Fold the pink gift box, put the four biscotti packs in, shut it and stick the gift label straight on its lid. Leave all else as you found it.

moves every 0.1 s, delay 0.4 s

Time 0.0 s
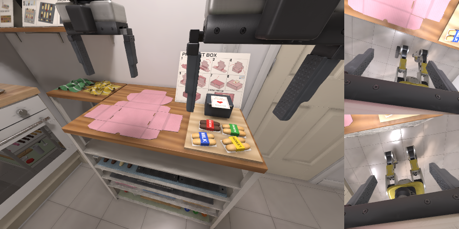C536 R523523283500600500599500484110e590481261 L463522323500600500599500484110e410482277 E509535

hold
R500498500 L500498500
R500492500e500492500 L500493500e500492500
R500485500e500484500 L500485500e500484500
R500479500e500479500 L500478500e500479500
R500475500e499478500 L500474500e501478500
R500474500e499478500 L500475500e501478500
R500478500e500479500 L500478500e500479500
R500479500e500479500 L500479500e500479500
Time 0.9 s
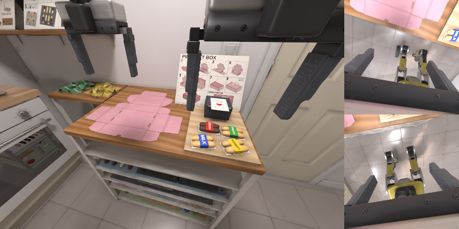C536 R523523283500600500599500484110e590482261 L463521323500600500599500484110e410482277 E509535

R500480500e500479500 L500480500e500479500
R500479500e500479500 L500480500e500479500
R500479500e500479500 L500479500e500479500
R500480500e500479500 L500479500e500479500
R500481500e500479500 L500481500e499480500
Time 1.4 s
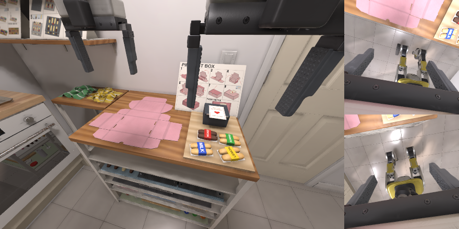C536 R523521283500600500599500484110e590482261 L463520323500600500599500484110e410482277 E509535

R500485500e501480501 L500486500e498481500
R500492500e501488501 L500492500e498488500
hold
hold
hold
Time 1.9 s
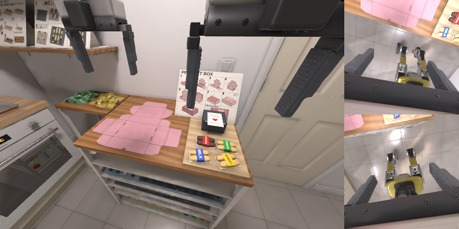C536 R523522283500600500599500484110e590482261 L463521323500600500599500484110e410482277 E509535

hold
R502500501499501501500
R513504511495509505500
R526508521490517510500
R533511526487521512500
R532511525487522513500
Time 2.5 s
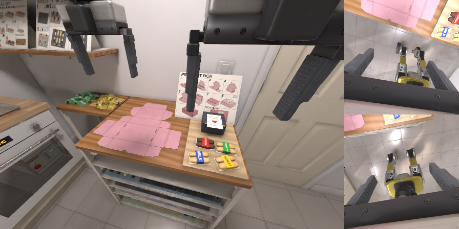C536 R523523283500600500599500484110e591481261 L463522323500600500599500484110e410482277 E509535

R523512521485524516500e527525494
R514514516483527519500
R507513514483529521500
R503510513483529521500
R500508513482529520500
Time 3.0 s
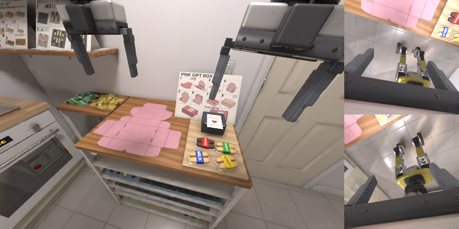C536 R535527293480597485589511455110e603492261 L463522323500600500599500484110e410482277 E509535

R499506514481529520500e518522486
R500505515480528519500e516520485
R502504516479528519500e515521484
R502504518479528519500e514521483
R503503519479527519500e512518483
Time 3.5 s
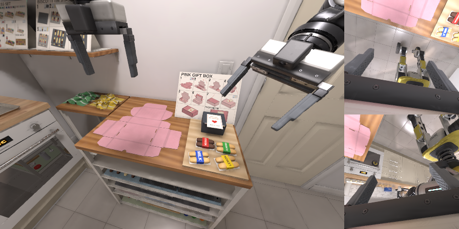C536 R539533301436574479546515413110e616507256 L463522323500600500599500484110e410482277 E509535

R503503519478526519500
R503503520477526519500
R504504521477525518500
R505503521477524518500
R505504520477524518500
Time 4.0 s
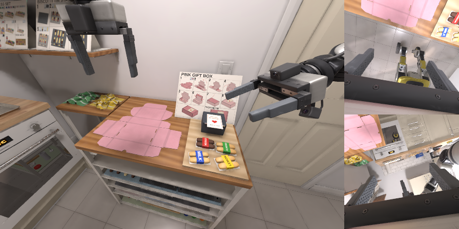C536 R540536310408540498495484401110e624518248 L463522323500600500599500484110e410482277 E509535

R506505520476524518500
R509506520476523518500
R510507520476522518500
R511507519476522518500
R512508517476522517500
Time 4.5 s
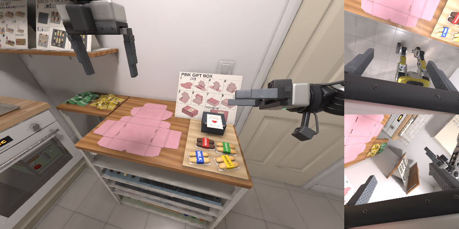C536 R542538322406514531467438429110e628526241 L463522323500600500599500484110e410482277 E509535

R514510515476522517500
R515511513475521517500
R516512511475521516500
R516512509476521516500
R517513507477521516500e501503499
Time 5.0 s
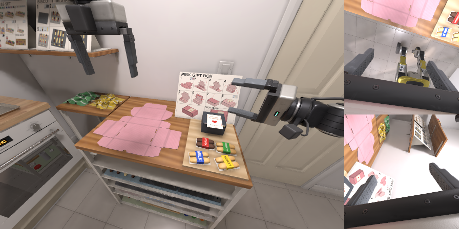C536 R548541332424507564475405480110e629529237 L463522323500600500599500484110e410482277 E509535

R517514505477521516500
R517515502477522515500
R517515500477522515500
R517515497477523515500
R517515495478523515500
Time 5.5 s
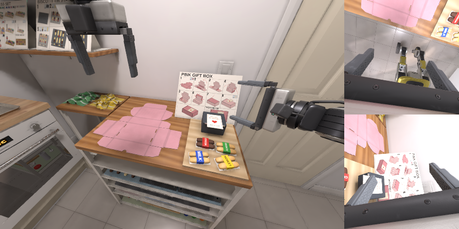C536 R556548338449521584508405529110e629529236 L463522323500600500599500484110e410482277 E509535

R517515492479524515500
R517516490478524514500
R515515487478524513500e496491510
R515515485479525513500e496491509
R514514483479526512500e496491509
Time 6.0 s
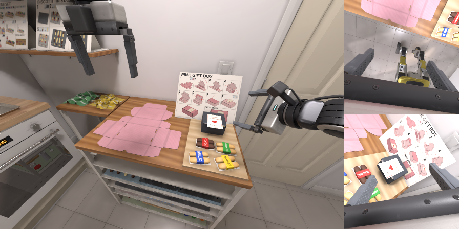C536 R566556337476547585551432553110e629529238 L463522323500600500599500484110e410482277 E509535

R513513481478526512500
R512511478478526511500
R511511476478527510500
R510509474478527509500
R507507475479525508500
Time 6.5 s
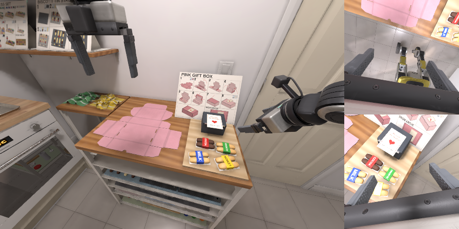C536 R574565329496575566587470539110e627525242 L463522323500600500599500484110e410482277 E509535

R504504484487515505500
R501501495495505502500
R501500500499501500500
R500500500
hold
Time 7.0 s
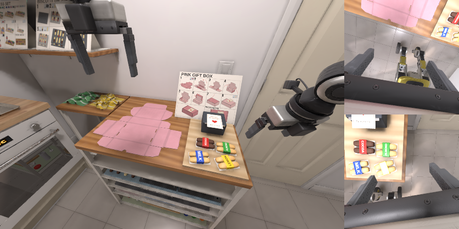C536 R580570316504595530600497498110e626522246 L463521323500600500599500484110e410481277 E509535

hold
L500503501
L499509503
L498517505500501501500e494511510
L497524508500502501500e491518515
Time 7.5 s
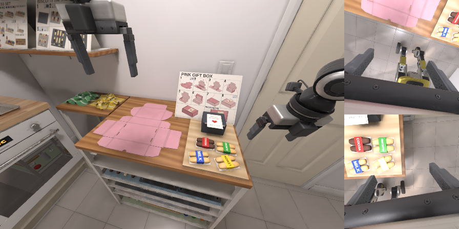C536 R580570315504597526600498493110e625522247 L463521323500600500599500484110e410481277 E509535

L496531510500502500500e489523516
L495537510501502500500e487529516
L494541510502502500500e485533516
L493543510503502499500e484536514
L493543509504501499500e483538510
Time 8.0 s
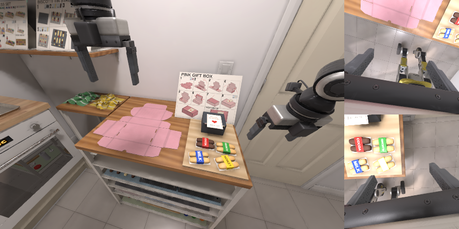C536 R580570315504596526600498493110e625522247 L463528325499600500598501482110e408486281 E509535

L492542507505500498500e483539506
L492538506506499498500e483535501
L491533504506498498500e485531498
L491528503505498499500e486528496
L491523502505498499500e489523495
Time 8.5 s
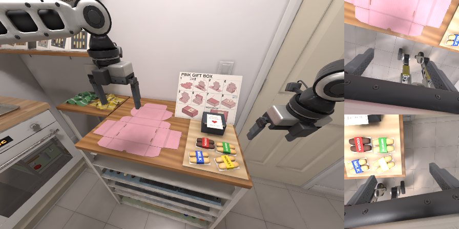C536 R580570315504597526600498493110e625522246 L459551331500600504598501479110e400504288 E509535

L492518502504498499500e490519494
L494512501503499499500e493513495
L497507500502499500500e496507497
hold
L500500500500500500500
